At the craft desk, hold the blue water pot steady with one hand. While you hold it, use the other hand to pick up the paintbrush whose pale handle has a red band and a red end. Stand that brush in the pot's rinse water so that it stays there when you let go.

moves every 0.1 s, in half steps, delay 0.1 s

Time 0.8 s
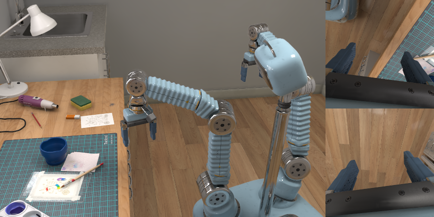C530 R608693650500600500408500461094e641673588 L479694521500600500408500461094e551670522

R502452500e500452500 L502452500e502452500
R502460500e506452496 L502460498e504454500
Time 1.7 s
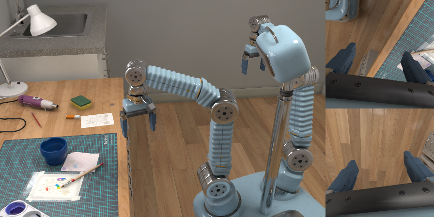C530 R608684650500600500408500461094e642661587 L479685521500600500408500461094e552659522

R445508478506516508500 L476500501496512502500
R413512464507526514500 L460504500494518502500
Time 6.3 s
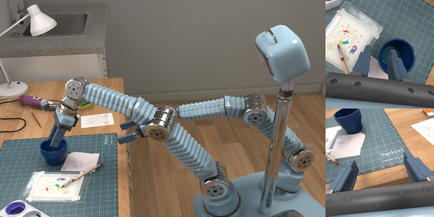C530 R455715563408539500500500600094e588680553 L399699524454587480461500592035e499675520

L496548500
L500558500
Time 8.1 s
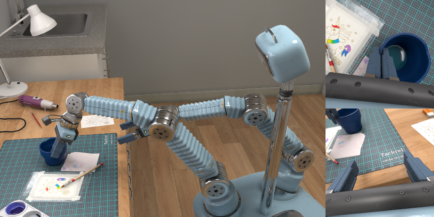C530 R455715563408539500500500600094e588680553 L397713525454587481461500592006e502674518

L514456507
L525446515
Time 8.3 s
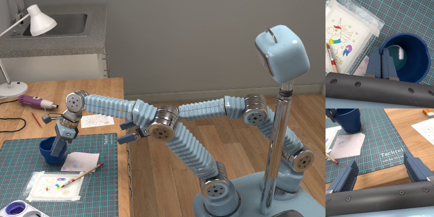C530 R455715563408539500500500600094e588680553 L398711525454587480461500592006e502674519

L547446528
L566454541
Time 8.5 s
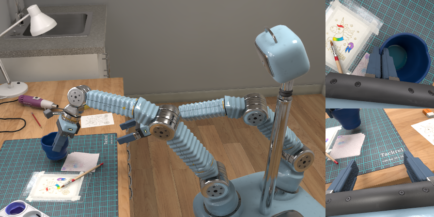C530 R455715563408539500500500600094e588680553 L400707526454587480461500592006e503673519

L584468552
L596480560
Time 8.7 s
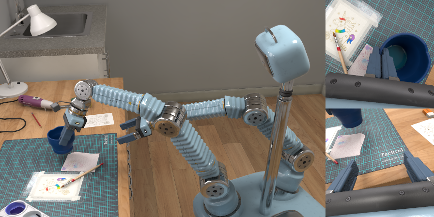C530 R455715563408539500500500600094e588680553 L405703530454587480461500592006e508670519

L601494562
L601502562e576472501
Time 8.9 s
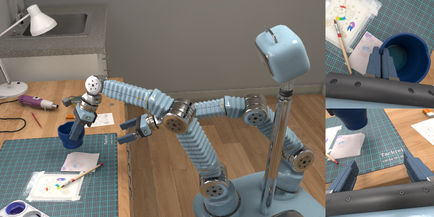C530 R455715563408539500500500600094e588680553 L417701537454586480461500592006e515666519

L592512558
L582522552
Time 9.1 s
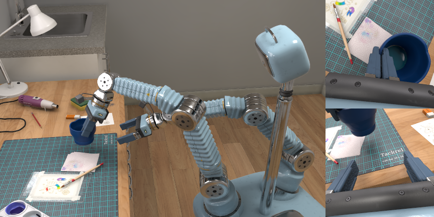C530 R455715563408539500500500600094e588680553 L426702543453586480461500592006e523663519

L564532541
L547538528
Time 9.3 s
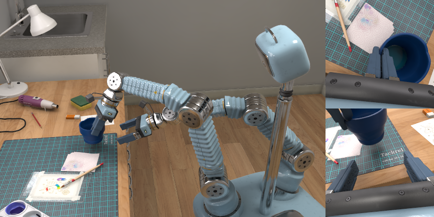C530 R455715563408539500500500600094e588680552 L434705548454586480461500592006e529661519

L529538517
L518532509
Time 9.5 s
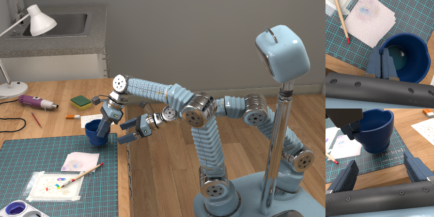C530 R455715563408539500500500600094e588680552 L437708550454587480461500592006e532661519

L508522502
L504512500
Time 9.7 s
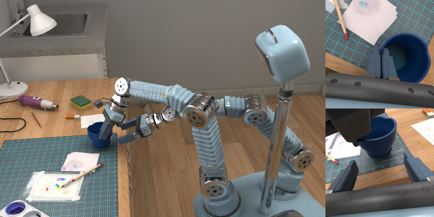C530 R455715563408539500500500600094e588680552 L439712551454587480461500592006e533660519

hold
L502500500500500500520
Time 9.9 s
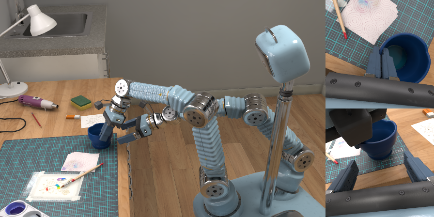C530 R455715563408539500500500600094e588680552 L439713551454587481461500592006e533660519

L502500500500500500500
hold
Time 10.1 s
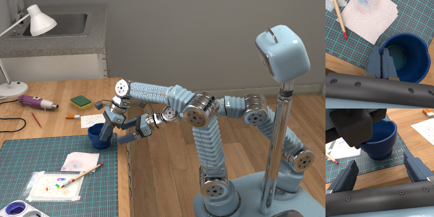C530 R455715563408539500500500600094e588680553 L439714551454587481461500592013e533660519

hold
hold
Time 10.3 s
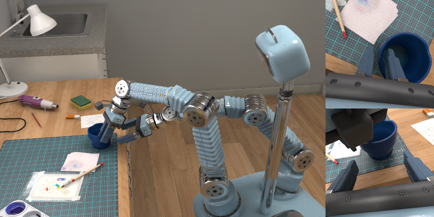C530 R455715563408539500500500600094e588680552 L439714552454587481461500592026e533660519

hold
R488510497 L502474496500500500509
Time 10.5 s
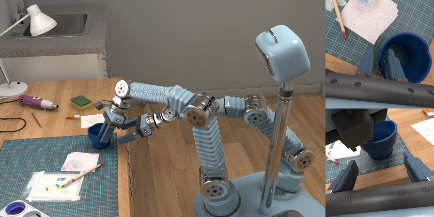C530 R455715563408539500500500600094e588680552 L439714552454587481461500592026e533660519

R470522499 L500454492502498498500
R448534498 L497446474511488484500
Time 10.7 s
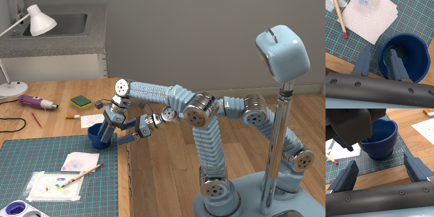C530 R454717563408539500500500600094e588681552 L439711551454587481461500592035e533660519

R436532499502500500500 L496458454521478471500
R438526497 L491478426528470461500
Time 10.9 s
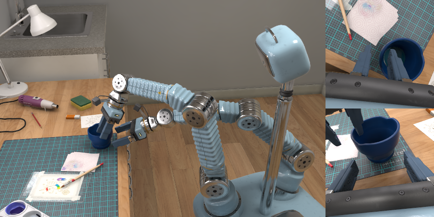C530 R450719563408539500500500600094e583685552 L439707550457589482459499591035e532661519

R454512498 L486500409528470459500
R470502499 L482518399528470461500
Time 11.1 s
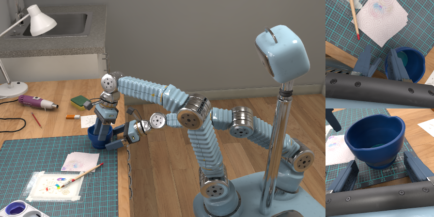C530 R442723562408540501500499600094e576693551 L438705541475596488447496585035e528662519

R480500499 L482530401526472463500
R490498500 L488534413523474467500
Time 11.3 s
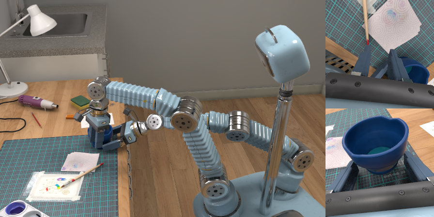C530 R439723562408539501500499600094e573697551 L435708531488599496439496579035e521664518

R496496500500500500497 L491536434519478471500
L496530460515482477500
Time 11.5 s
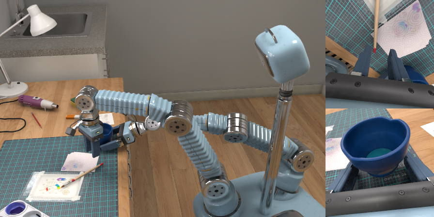C530 R438724562408539501500500600094e572699551 L434711523500600503432497573035e515667517

R502496500500500502497 L501522480511486482500
L502510494506492490500
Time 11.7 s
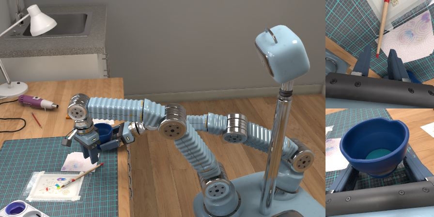C530 R438723562408539501500499600090e571700551 L433715520507599508428499569035e509670515

L502502498
hold
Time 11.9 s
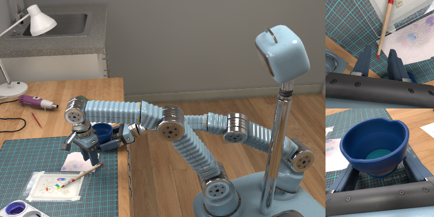C530 R438723562408539501501500600090e572700551 L434716519510599511426500567035e507671515

hold
hold
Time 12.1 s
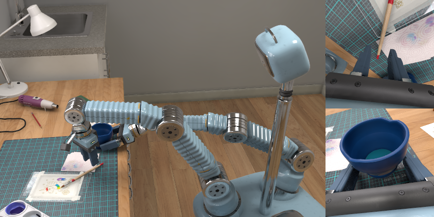C530 R438723562408539501500500600090e572700551 L434716519510599511426500567035e507671515

hold
L504518502500500502488
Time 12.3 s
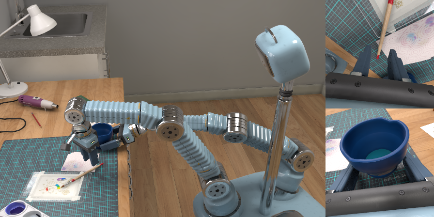C530 R438723562408539501500500600090e572700551 L434716519510599510426500567035e507671515

L506536502
L506544502
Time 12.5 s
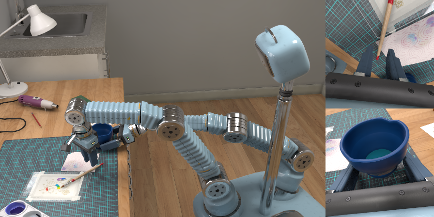C530 R438723562408539501500500600090e572700551 L434718520509599510426500567023e507671515

L504536502
L502524500
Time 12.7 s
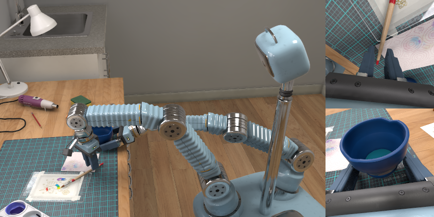C530 R438723562408539501500500600090e572700551 L434723520509599510426500567023e509670515

L502512500
L502504500
